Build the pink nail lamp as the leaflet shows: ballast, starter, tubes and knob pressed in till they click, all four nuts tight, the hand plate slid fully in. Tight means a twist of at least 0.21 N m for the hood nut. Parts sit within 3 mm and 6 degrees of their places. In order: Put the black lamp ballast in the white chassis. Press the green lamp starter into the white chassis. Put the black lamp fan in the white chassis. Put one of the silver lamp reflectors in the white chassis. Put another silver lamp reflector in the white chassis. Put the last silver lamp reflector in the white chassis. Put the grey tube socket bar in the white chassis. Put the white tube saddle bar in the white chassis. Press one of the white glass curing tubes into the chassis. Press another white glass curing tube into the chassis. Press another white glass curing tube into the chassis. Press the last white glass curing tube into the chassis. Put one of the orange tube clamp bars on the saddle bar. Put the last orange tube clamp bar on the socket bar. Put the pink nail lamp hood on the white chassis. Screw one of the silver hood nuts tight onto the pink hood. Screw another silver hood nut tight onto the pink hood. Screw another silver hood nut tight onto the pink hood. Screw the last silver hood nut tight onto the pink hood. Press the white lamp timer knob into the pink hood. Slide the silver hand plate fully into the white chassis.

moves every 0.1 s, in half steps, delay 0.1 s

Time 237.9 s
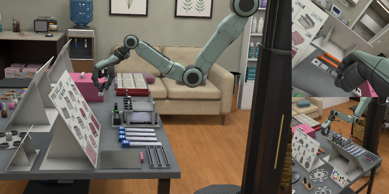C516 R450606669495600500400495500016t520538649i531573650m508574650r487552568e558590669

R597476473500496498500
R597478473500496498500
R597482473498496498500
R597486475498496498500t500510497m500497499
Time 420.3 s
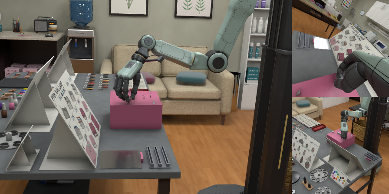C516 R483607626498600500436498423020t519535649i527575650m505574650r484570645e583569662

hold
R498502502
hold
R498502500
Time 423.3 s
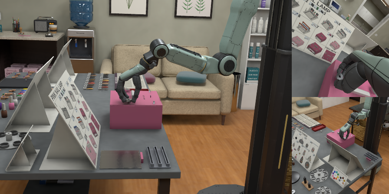C516 R482609626500600500401500517024t519533649i528577649m505576650r484570645e591571656

Rt500498500i500501500m500502500r500502500
Rt500496500i500503500m500504500r500504500
Ri500504500m500504500r500504500
Rm500504500r500504500
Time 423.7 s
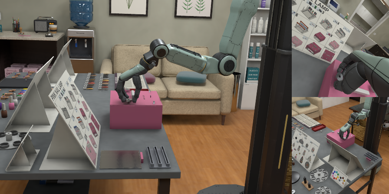C516 R482609626500600500402500518030t519530649i528580650m504579650r484574645e591571656

Rm501503500r500506500
R500500502t500501500m501502499r500508500
R494498503
R488498503
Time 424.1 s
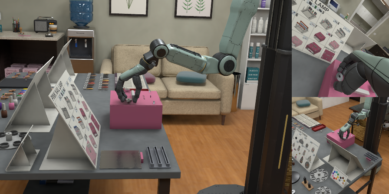C516 R482609626500600500402500517034t519529649i528582650m505582650r483581645e591571656

R484498494
R485498488
R485498488
R485500488t502505499
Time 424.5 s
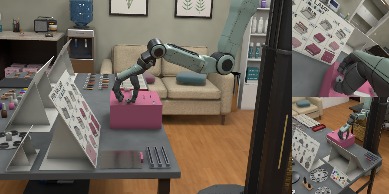C516 R479609625500600500402500517038t518525649i528582650m505583650r483583645e588570655

R483500490t502507499
R480500496t502509498
R480498500t501510498
R482498504t499510498
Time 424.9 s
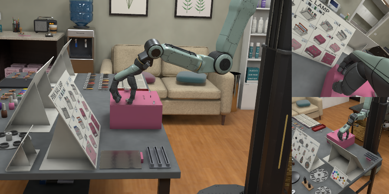C516 R476609623500600500402500517038t522525649i528582650m505583650r483583645e585569654

R483500510t497509498
R485500515t496507499
R488500517t495505499
R492500519t494501500
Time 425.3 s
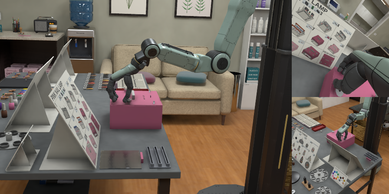C516 R472609624500600500402500518027t524536647i528582650m505583650r483583645e582568653

R496502520t493498501
R502502518t494495501
R506502517t496493501
R509502515t498491501
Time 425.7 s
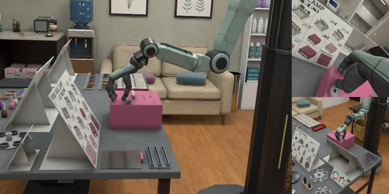C516 R471609628500600500402500517025t518538647i528582650m505583650r483583645e582568654

R513502513t498490502
R515502511t499489502
R517504508t500488502
R520504504t502488502
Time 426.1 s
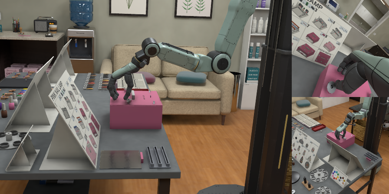C516 R473609631499600500402499518029t516534648i528582650m505583650r483583645e584569656

R522504500t503488502
R521502494t505491501
R517500490t506494501
R513500487t506499500
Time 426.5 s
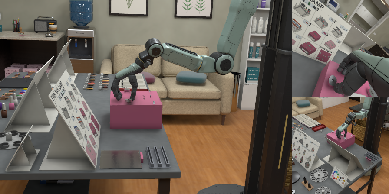C516 R478609631500600500402500517041t517523649i528582650m505583650r483583645e588570657

R509500487t504502500
R507500487t503504500
R504500484t502506500
R500500482t501506499
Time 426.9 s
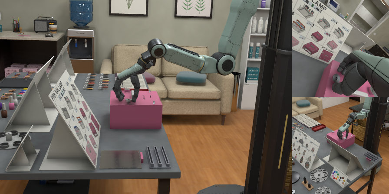C516 R480609628500600500402500517040t521523650i528582650m505583650r483583645e589571656

R496500483t500506499
R493500485t500507499
R489500487t501508499
R487500491t501508499
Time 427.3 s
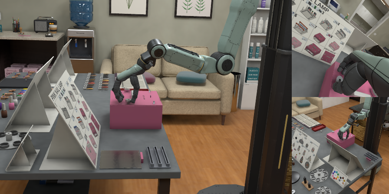C516 R479609625500600500402500517038t520525649i528582650m505583650r483583645e588570655

R483500492t501509499
R480500496
R482500502t499510498
R481500506
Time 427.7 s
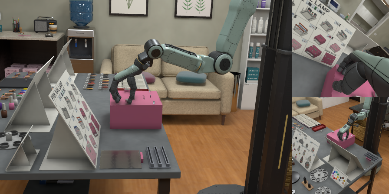C516 R476609623500600500402500517035t523528649i528582650m505583650r483583645e585569653

R483500510t496507498
R485498515t495504499
R488500517
R494502520t494499500
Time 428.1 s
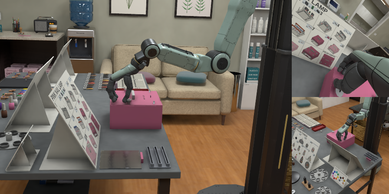C516 R472609624500600500402500517027t523536647i528582650m505583650r483583645e582568653

R498502520t493496501
R502502520t494495501
R506504519t495493501
R510504519t496491501
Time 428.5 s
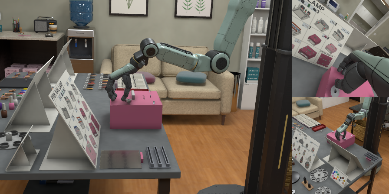C516 R471609628499600500402499518026t519537647i528582650m505583650r483583645e582568654

R512504517t497490501
R517504514t498489502
R519504508t500488502
R520504504t501488502
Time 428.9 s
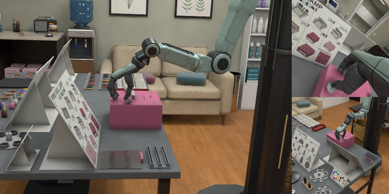C516 R473609631499600500402499518029t515534648i528582650m505583650r483583645e584569656

R520504500t503489502
R520504496t505492501
R517502492t506495501
R515502489t506499500
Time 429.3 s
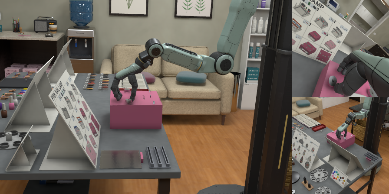C516 R477609631500600500402500517041t516522649i528582650m505583650r483583645e588570657

R511502487t505503500
R507500487t504504500
R504500484t503506500
R502500484t501506499
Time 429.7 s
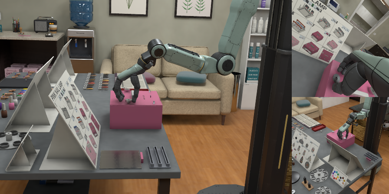C516 R480610628500600500402500517040t521523650i528582650m505583650r483583645e590571656

Rt500506499
Rt500506499
R498500500t500507499
Rt500507499
Rt500508499
R495500493t500508499
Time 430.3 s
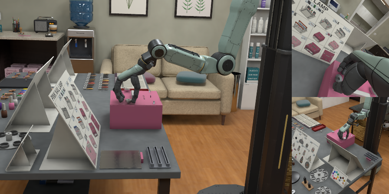C516 R480610626500600500401500517037t520526649i528582650m505583650r483583645e589571656

R491500489t500509499
R487500487
R483500488t502510498
R480500494t502511498
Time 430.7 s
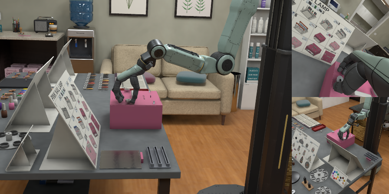C516 R479610624500600500402500517037t519526649i528582650m505583650r483583645e588570655

R480500498
R480498502t498510498
R481500508
R485500511t496505499
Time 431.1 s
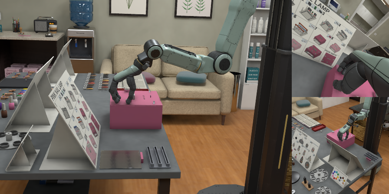C516 R475610623500600500402500518030t523533648i528582650m505583650r483583645e584569653

R487500513t495502499
R490502517t494499500
R494502520t494496501
R498502518t496493501
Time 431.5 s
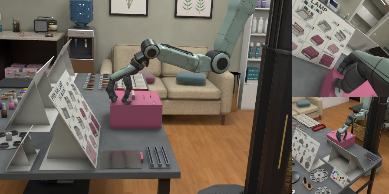C516 R472610625500600500402500518024t520539647i528582650m505583650r483583645e582568653

R502502516t496492501
R506504519t497491501
R510504519t497489502
R515504515t497488502
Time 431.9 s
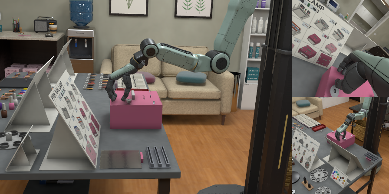C516 R471609628499600500402499518026t519537647i528582650m505583650r483583645e582569655

R517504512t498487502
R519506508t500486502
R520506504t501487502
R520504498t503488502
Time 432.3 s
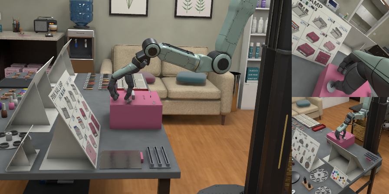C516 R474609632499600500402499518031t515532648i528582650m505583650r483583645e585570656

R521504494t505492501
R517502492t506496501
R513500489t506500500
R511500487t504503500
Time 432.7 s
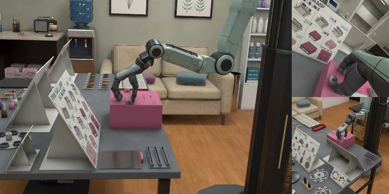C516 R478610630499600500401499517043t519520650i528582650m505583650r483583645e589571657

R509502487t503505500
R504500484t502506500
R500500484t501507499
R496500483t500507499
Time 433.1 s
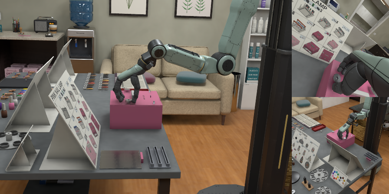C516 R480610628500600500402500517039t521524650i528582650m505583650r483583645e590571656

R493500485t500507499
R489500487t500507499
R485500488t501508499
R483500492t501509499
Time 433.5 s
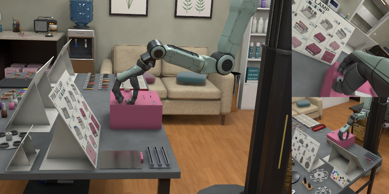C516 R479610624500600500402500517038t520525649i528582650m505583650r483583645e588570655

R480500496t500510499
R480500502
R481500506t498509498
R485500511t497507498
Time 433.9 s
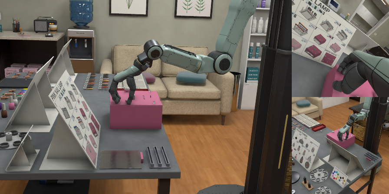C516 R475610623500600500402500517033t523530649i528582650m505583650r483583645e584569653

R487500515t495504498
R488500517t494501499
R492500519
R498502520t494496501
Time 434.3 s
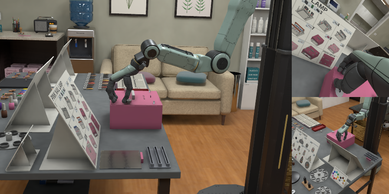C516 R472610624500600500402500518026t522537647i528582650m505583650r483583645e582568653

R502502520t494494501
R506504521t495492502
R510504519t496491502
R515504515t497489502
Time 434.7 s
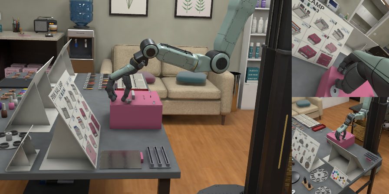C516 R471610628499600500402499518026t519537647i528582650m505583650r483583645e582569655

R517506512t498488502
R519506508t500487502
R522504504t501487502
R520504500t504488501
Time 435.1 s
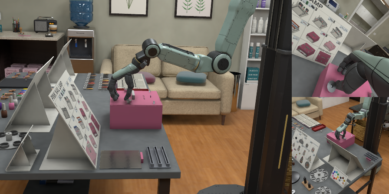C516 R474610631499600500402499518030t514533648i528582650m505583650r483583645e585570656

R518502496t505492501
R517502492t506495500
R515502489t506499500
R511502487t505503500
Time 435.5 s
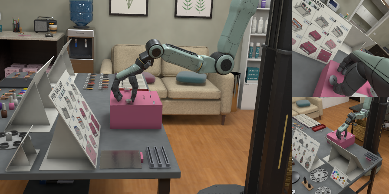C516 R478610631499600500401499517042t517521649i528582650m505583650r483583645e589571657

R507502487t504505500
R504502484t503505500
R502502484t503506500
R499502490t502507500
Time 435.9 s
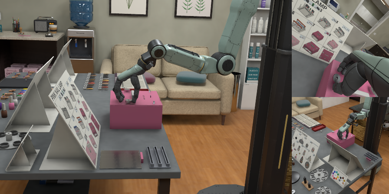C516 R480610628500600500402500517040t520524649i528582650m505583650r483583645e590571656

Rt502507500
hold
Rt502507499
R496502498t501508499
R495502493
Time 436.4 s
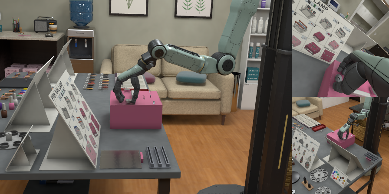C516 R480610627500600500401500517037t520526650i528582650m505583650r483583645e589571656

R491502489t502509498
R487502487
R483502488t503510498
R481502492t503511498
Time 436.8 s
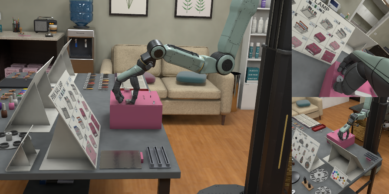C516 R479610624500600500402500517037t519526649i528582650m505583650r483583645e588570655

R478500496t501511498
R480500502
R481500506t497508498
R483500510t496504499
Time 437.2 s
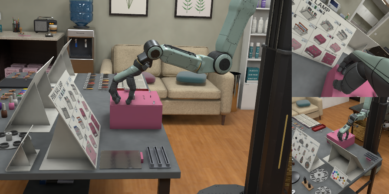C516 R475610623500600500402500517030t524533648i528582650m505583650r483583645e585569653

R487500513
R490502517t495498500
R492502517t495495501
R496502518t495493501
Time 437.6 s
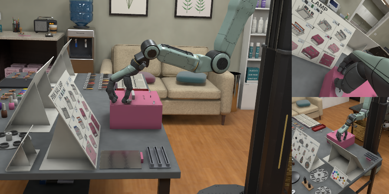C516 R472610625500600500402500517024t522539647i528582650m505583650r483583645e582568653

R502502520t495492502
R506502521t495491502
R510504519t495489502
R515506515t495488502
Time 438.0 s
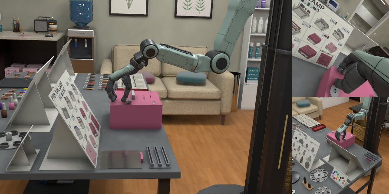C516 R471610629499600500402499518026t519537647i528582650m505583650r483583645e583569655

R517506512t497487502
R519504508t499485502
R522504504t502486502
R520504500t504488501
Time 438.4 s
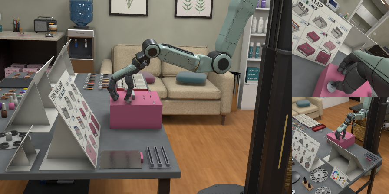C516 R474610631500600500402500518031t514532648i528582650m505583650r483583645e585570656

R518502496t505492501
R517504492t506495501
R515504489t506499500
R511504487t505502500
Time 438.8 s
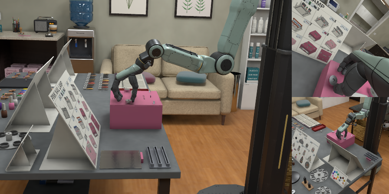C516 R478610631499600500401500517042t517521649i528582650m505583650r483583645e589571657

R510504485t504503500
R506504484t504504500
R500504482t504505500
R496504482t503506500
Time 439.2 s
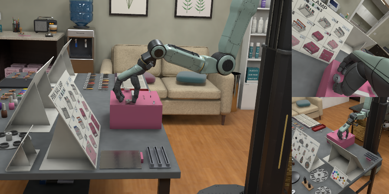C516 R480610628500600500402500517039t519524649i528582650m505583650r483583645e590571656

R493504485t503506500
R489504487t503507499
R485504487t504508499
R483504490t503509499
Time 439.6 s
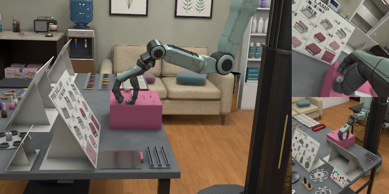C516 R479610625500600500401500517039t519524649i528582650m505583650r483583645e588570655

R480504496t502510499
R480504500t501510499
R482504504t500510498
R483504510t498509498
